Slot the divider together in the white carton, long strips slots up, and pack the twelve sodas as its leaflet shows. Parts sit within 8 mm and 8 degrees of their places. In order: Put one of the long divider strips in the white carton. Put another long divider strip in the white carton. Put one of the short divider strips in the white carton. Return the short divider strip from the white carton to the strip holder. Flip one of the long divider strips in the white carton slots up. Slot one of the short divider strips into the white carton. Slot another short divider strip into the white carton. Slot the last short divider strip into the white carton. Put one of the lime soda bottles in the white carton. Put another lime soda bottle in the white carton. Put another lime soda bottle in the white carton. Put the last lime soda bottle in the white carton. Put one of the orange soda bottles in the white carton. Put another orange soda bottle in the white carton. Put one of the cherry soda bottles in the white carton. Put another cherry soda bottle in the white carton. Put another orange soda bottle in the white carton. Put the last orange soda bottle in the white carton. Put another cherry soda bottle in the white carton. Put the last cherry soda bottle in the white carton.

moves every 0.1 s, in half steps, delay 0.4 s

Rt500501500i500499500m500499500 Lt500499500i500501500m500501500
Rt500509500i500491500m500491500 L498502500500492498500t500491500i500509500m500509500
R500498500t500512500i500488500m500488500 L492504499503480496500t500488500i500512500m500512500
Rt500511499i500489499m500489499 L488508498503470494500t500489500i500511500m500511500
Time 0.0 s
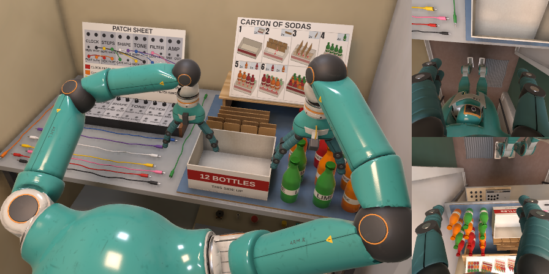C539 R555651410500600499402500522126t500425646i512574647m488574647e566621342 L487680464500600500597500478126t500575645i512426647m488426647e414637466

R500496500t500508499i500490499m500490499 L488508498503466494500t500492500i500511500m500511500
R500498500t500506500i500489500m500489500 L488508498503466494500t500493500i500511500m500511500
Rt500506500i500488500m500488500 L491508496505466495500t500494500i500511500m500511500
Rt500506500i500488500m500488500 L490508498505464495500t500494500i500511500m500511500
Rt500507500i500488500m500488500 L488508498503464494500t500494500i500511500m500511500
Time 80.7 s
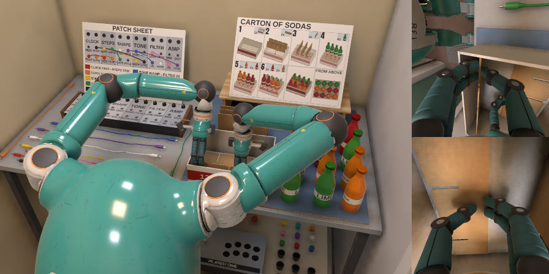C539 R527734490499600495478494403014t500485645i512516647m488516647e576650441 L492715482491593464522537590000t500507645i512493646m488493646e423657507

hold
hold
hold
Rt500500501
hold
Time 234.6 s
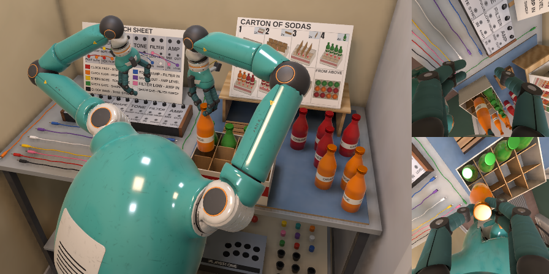C539 R496672496506600501573496431012t500486644i512515646m488515646e547617445 L442672537521596520570471566049t500534645i512468647m488467646e365654528

R500520500
R498536500t500522489
R498552498500502498500
R500568498502502498500i500480491m500483492
R500576498e508520514
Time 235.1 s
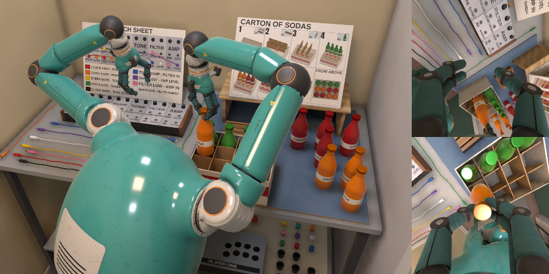C539 R496677496506600501573496432012t500485644i512515646m488515646e548618446 L442672537521596520570471566049t500534645i512468647m488467646e365654528

R498564498
R498546500
R500530500
R500518500
hold
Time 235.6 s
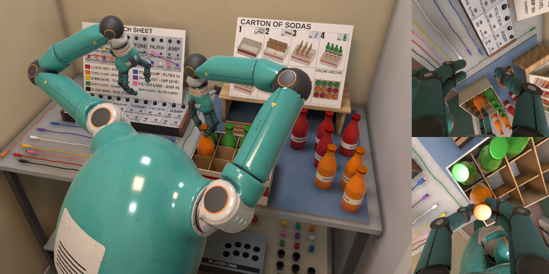C539 R496695495507600502572496431013t500485644i512515646m488515646e550624449 L442672537521596520570471566049t500534645i512468647m488467646e365654528

hold
hold
R500502500t500517493i500484494m500487495
R500500500t500506498i500495499m500495499
Rt500499500i500501500m500501500
Rt500498500i500502500m500502500
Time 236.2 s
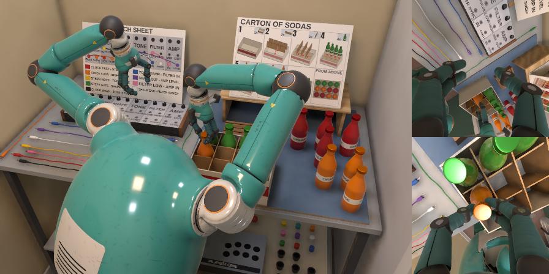C539 R496699495507600502572496431013t500485645i512516647m488515646e551626451 L442672537521596520570471566049t500534645i512468647m488467646e365654528

Rt500497500i500503500m500503500
R500496500t500496500i500504500m500504500
R500482500t500487500i500512499m500513500
R500462500t500481500i500519499m500522499
R507436497500502500500i500515500m500518500
R518422491500504500500t500491500m500509500
R553444479502506500500m500501500e531478451
R585480468502506500500e558496435
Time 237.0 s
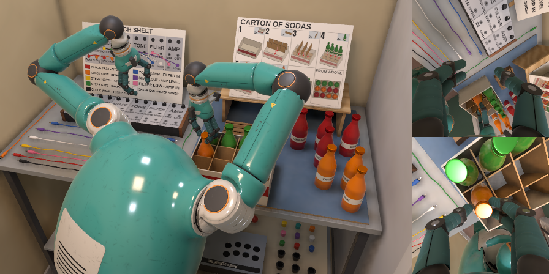C539 R496695495507600502572496431040t500471645i512528646m488529646e551624450 L442672537521596520570471566049t500534645i512468647m488467646e365654528

R600500463500506500500e567510431
R602506461500506500500e566516428
R602504461500506498500t500499500
R602504463500506498500
R602506463500506500500
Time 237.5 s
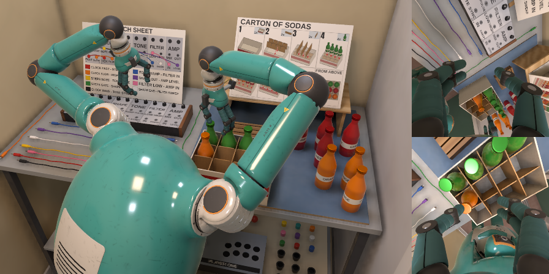C539 R512684489507600503568497427057t500463645i512537647m488537646e562622435 L442672537521596520570471566049t500534645i512468647m488467646e365654528

R602506461500506500500
R600504461500506498500e530520422
R598504463500506498500e524520425
R600502463500506500500e521524429
R602504461500506500500e516524432
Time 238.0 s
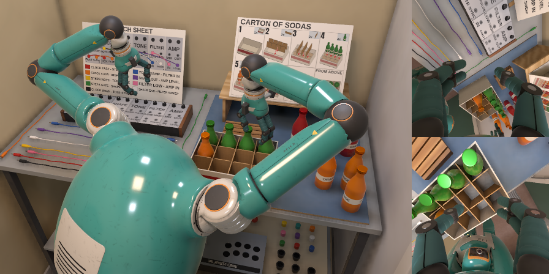C539 R544686478507600503564498423058t500462645i512537647m488537646e577629414 L442672537521596520570471566049t500534645i512468647m488467646e365654528

R602504461500506498500
R600504461500506498500
R600504463500506500500
R600504463500506500500
R600504463500506498500
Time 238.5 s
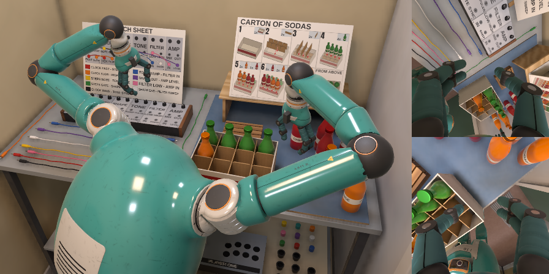C539 R569687469507600504560499420058t500462645i512537647m488537646e582635394 L442672537521596520570471566049t500534645i512468647m488467646e365654528

R600504461502506498500e500512467
R598504461502506498500e499508473
R591506466500506498500e500508486
R565516475500506500500
R537520486
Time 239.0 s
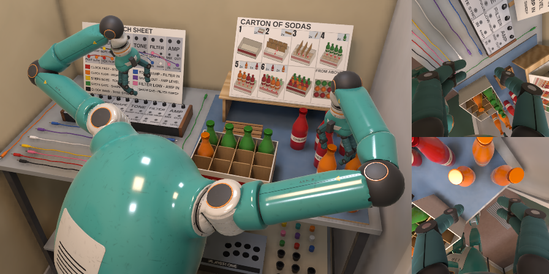C539 R599688458507600505555500416058t500462645i512537647m488537646e584641383 L442672537521596520570471566049t500534645i512468647m488467646e365654528

R517514495500502498500
hold
hold
hold
R494514501t500504500i500496500m500496500
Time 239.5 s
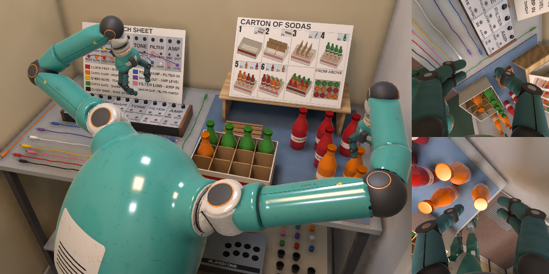C539 R612691453507600505552500415058t500462645i512537647m488537646e584643380 L442672537521596520570471566049t500534645i512468647m488467646e365654528

R489530502t500512500i500488500m500488500
R492536501i500488500
R496534501t500512500i500488500m500488500
R500528500t500511500i500488500m500488500
R500520500t500511500i500488500m500489500
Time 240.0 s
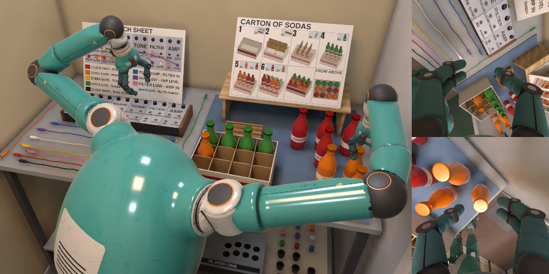C539 R611695453508600505552500415050t500466645i512533647m488533646e584644379 L442672537521596520570471566049t500534645i512468647m488467646e365654528

R500510500t500502500i500499500m500499500
Rt500507497i500494497m500495498
Rt500516492i500487494m500488495
Rt500521490i500482493m500483494
Rt500516493i500486495m500488496
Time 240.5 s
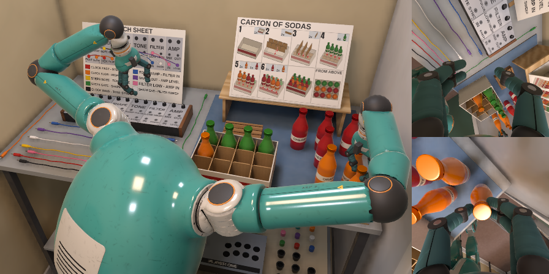C539 R611701453508600505552500415018t500482645i512518647m488518646e585646379 L442672537521596520570471566049t500534645i512468647m488467646e365654528

Rt500517493i500485495m500488496
Rt500518492i500484494m500487495
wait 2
R500496500
R500480500
R498456500
R498424500t500521490i500481492m500484494
R493398503t500523488i500479491m500482492
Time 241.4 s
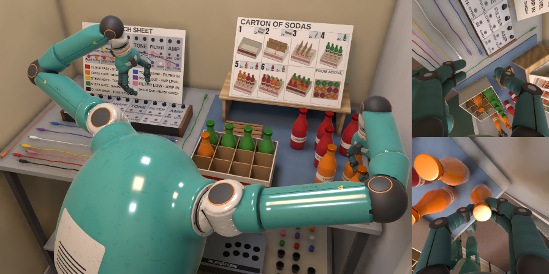C539 R611701453507600504552500415013t500485644i512516646m488515645e585646379 L442672537521596520570471566049t500534645i512468647m488467646e365654528

R476396510498500500500t500526486i500477490m500480491e491464525
R452408518e489462527
R428440528i500476490m500480491e491470525
R408468536498500502500i500476489e495480526
R399484541e494478531
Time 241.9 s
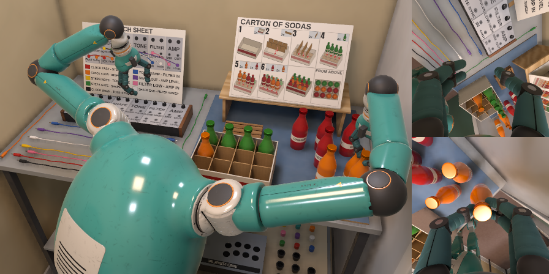C539 R608681454508600504552500415013t500486644i512516646m488515645e583640382 L442672537521596520570471566049t500534645i512468647m488467646e365654528

R399490541e494478535
R397490541498500500500e493478541
R397490541e490474547
R397492541e487474550
R397490541500500502500e482472556
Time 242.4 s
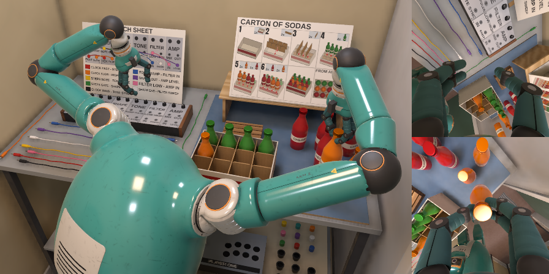C539 R584672464508600503552498415012t500486644i512516646m488515645e581633390 L442672537521596520570471566049t500534645i512468647m488467646e365654528

R399490541e477470559
R399490541e473470562
R397490541500500502500e468470567
R397490541498500502500e463472571
R397490541e455470571
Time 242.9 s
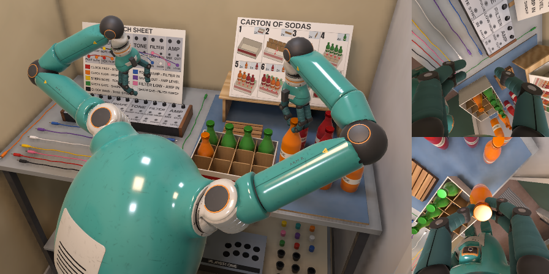C539 R556670474508600501552497414012t500486644i512516646m488515645e577626404 L442672537521596520570471566049t500534645i512468647m488467646e365654528

R397492541e449472568
R402492539e446476565
R406492538e444480563
R432504526e459490546
R461516513498500502500e479500527
